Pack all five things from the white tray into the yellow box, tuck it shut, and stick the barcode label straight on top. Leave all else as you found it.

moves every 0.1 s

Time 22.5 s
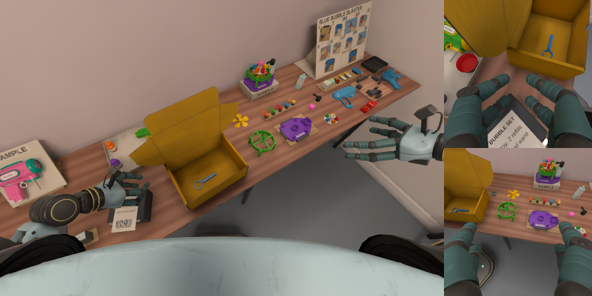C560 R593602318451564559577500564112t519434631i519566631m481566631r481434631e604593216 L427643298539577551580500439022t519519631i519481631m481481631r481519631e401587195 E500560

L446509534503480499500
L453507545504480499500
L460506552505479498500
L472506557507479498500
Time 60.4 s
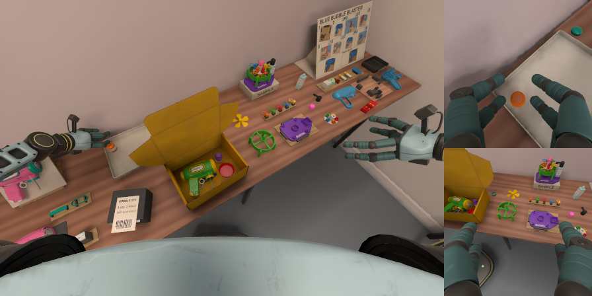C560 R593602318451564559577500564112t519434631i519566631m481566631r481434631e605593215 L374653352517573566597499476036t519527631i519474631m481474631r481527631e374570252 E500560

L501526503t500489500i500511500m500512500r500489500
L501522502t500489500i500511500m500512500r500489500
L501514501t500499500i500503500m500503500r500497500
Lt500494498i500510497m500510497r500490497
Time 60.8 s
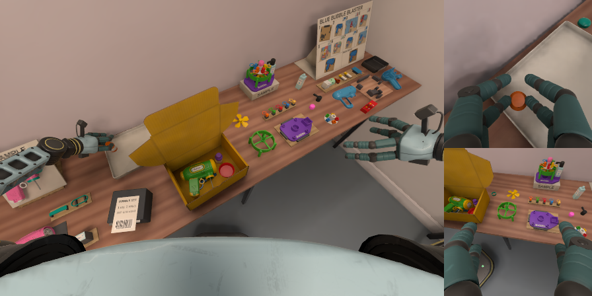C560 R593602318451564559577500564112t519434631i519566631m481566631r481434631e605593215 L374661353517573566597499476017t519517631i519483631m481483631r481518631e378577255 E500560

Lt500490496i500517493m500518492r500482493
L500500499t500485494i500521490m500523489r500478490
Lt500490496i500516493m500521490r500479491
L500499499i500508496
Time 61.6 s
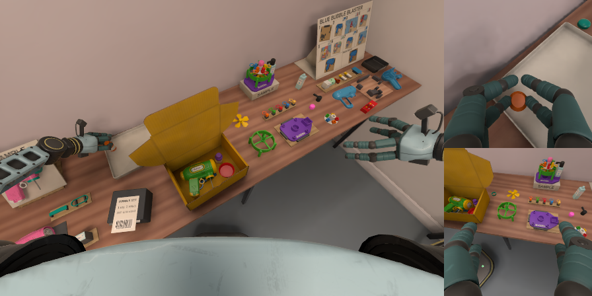C560 R593602318451564559577500564112t519434631i519566631m481566631r481434631e605593215 L374659353516573566597500476006t519513630i519490628m481483631r481518631e377575254 E500560

L500475499t500495498i500507497m500516494r500484494
L501479500t500489495i500516492m500522490r500478490
L501487500
Li500509496
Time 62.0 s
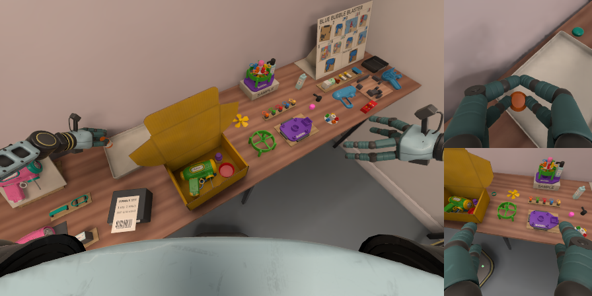C560 R593602318451564559577500564112t519434631i519566631m481566631r481434631e605593215 L374652353516573566597500476000t519508627i519496625m481484630r481517630e374570253 E500560

Lt500501501i500499501m500512495r500488496
L500499499t500508503i500489504m500503499r500497499
hold
Lt500504501i500495502m500507498r500493498
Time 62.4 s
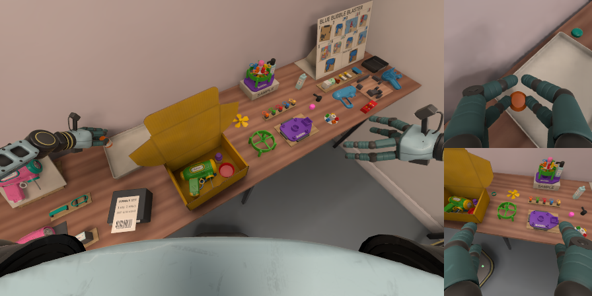C560 R593602318451564559577500564112t519434631i519566631m481566631r481434631e605593215 L374651353517573566597500476007t519514629i519490628m481483631r481518631e374570253 E500560

Lt500494498i500508497m500515494r500484494
Lt500489495i500516492m500522490r500478490
Lt500490496i500515493
Li500509496r500479491
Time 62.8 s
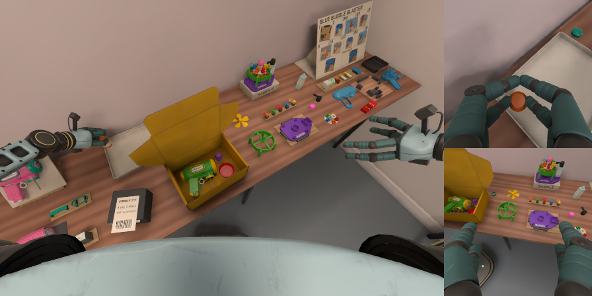C560 R593602318451564559577500564112t519434631i519566631m481566631r481434631e605593215 L374651353517573566597500476000t519508627i519496625m481484630r481517630e374570253 E500560

L503494497500501500500t500502501i500498502m500511496r500489496
L507486494500503501500t500508503i500489504m500503499r500497499
L514473488498508501500
L523461481497513501500t500503501i500495502m500507498r500493498
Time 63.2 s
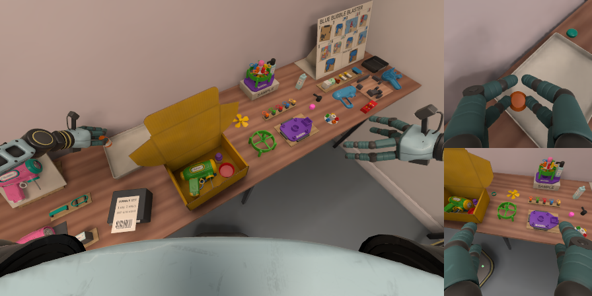C560 R593602318451564559577500564112t519434631i519566631m481566631r481434631e605593215 L376647351518574565596500472008t519514629i519490628m481483631r481518631e373566251 E500560

L531452476496517501500t500494498i500508497m500516494r500485494
L535449473496519502500t500488495i500516492m500522490r500478490
L537449471495520502500t500490496i500515493r500479491
L538450470495520502500i500509496r500479491
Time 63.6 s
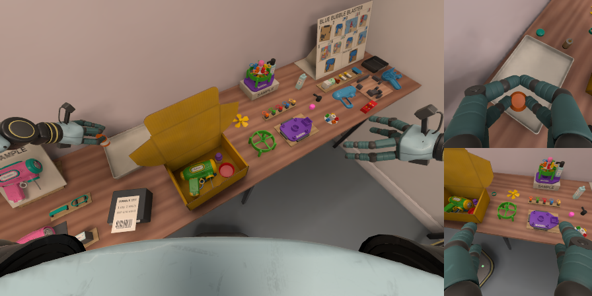C560 R593602318451564559577500564112t519434631i519566631m481566631r481434631e605593215 L388630342529578556588501453000t519508627i519496626m481484630r481517630e370552244 E500560

L538450469496521501500t500502501i500499501m500512496r500488496
L539451469496521501500t500508503i500489504m500503499r500497499
L540453467497521501500
L541455466497521502500t500503501i500495502m500507498r500493498
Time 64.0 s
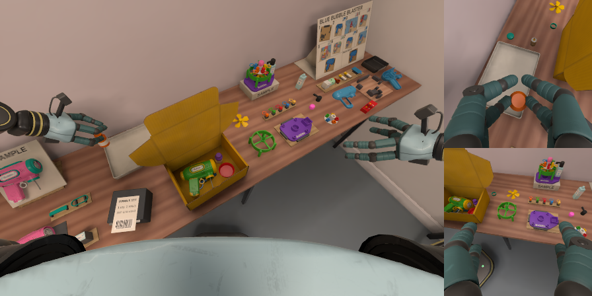C560 R593602318451564559577500564112t519434631i519566631m481566631r481434631e605593215 L401613331539581544574501433007t519514630i519490628m481483631r481518631e371539237 E500560

L543458465498522501500t500494498i500508497m500515494r500484494e504483481
L546461464498523501500t500489495i500516492m500522490r500478490e504487484
L549466464499523500500i500515493
L551473464499523500500i500509496r500479491
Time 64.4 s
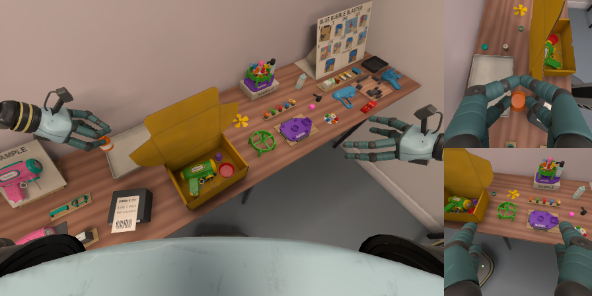C560 R593602318451564559577500564112t519434631i519566631m481566631r481434631e605593215 L417600319547583531555501416000t519508627i519496626m481484631r481517630e372533231 E500560

L555482465500523499500t500501501i500499501m500512495r500488496
L558492467500522498500t500508503i500489504m500503499r500497499
L560504471500520497500
L560516477500518496500t500504501i500495502m500507498r500493498
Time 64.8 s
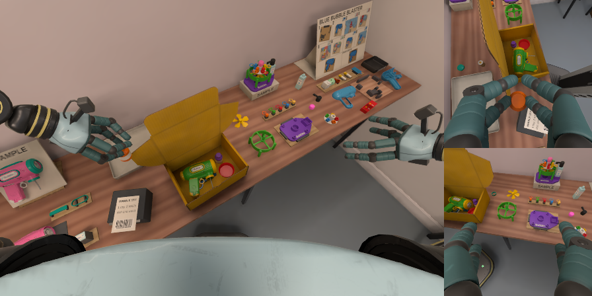C560 R593602318451564559577500564112t519434631i519566631m481566631r481434631e605593215 L437596307554582518531501405007t519514629i519490628m481483631r481518631e372534232 E500560

L559526483500515495500t500494498i500508497m500516494r500484494
L557533489501512494500t500488495i500516492m500522490r500478490
L555538494501508494500t500490496r500479491
L554542497501505495500i500509496
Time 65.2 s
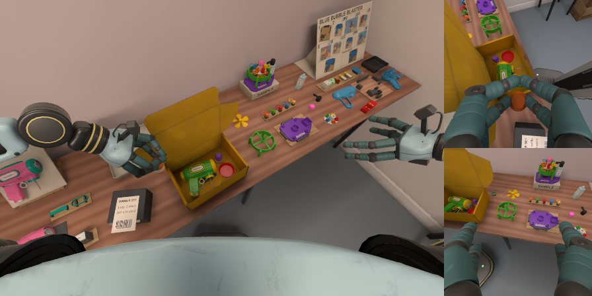C560 R593602318451564559577500564112t519434631i519566631m481566631r481434631e605593215 L458607303561579509516500401000t519508627i519496626m481484630r481517630e370551245 E500560

L553543500501502496500t500501501i500499501m500512495r500488496
L551545504501499497500t500508503i500489504m500503499r500497499
L550545509501497497500
L548546513501496497500t500504501i500495502m500507498r500493498
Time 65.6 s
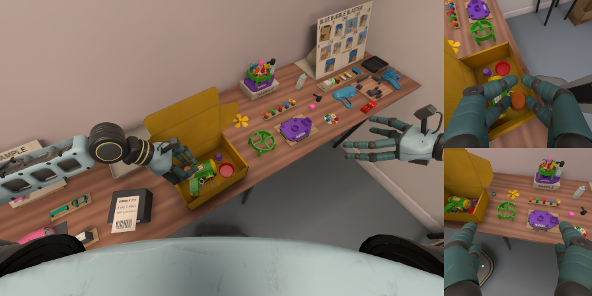C560 R593602318451564559577500564112t519434631i519566631m481566631r481434631e605593215 L476623304565576509515499401007t519514629i519490628m481483631r481518631e377575257 E500560

L546545518501496498500t500494498i500508497m500516494r500484494e537550524
L544545523501496498500t500488495i500516492m500522490r500478490
L541545528501496499500t500490496i500515493
L538545532501496499500i500509496
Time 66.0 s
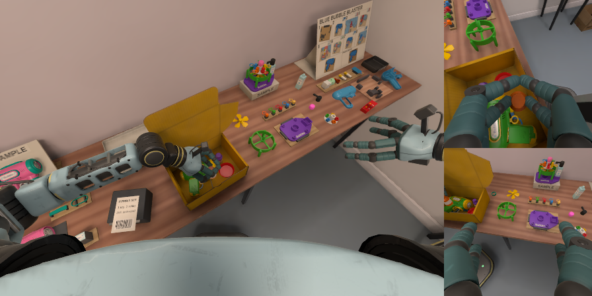C560 R593602318451564559577500564112t519434631i519566631m481566631r481434631e604593215 L492639312566574512519499402000t519508627i519496626m481484630r481517630e391592265 E500560

L532543530501497499500t500502501i500499501m500512495r500488496
L525540526t500508503i500489504m500503499r500497499
L517534520501498500500
L510528513t500504501i500495502m500507498r500493498
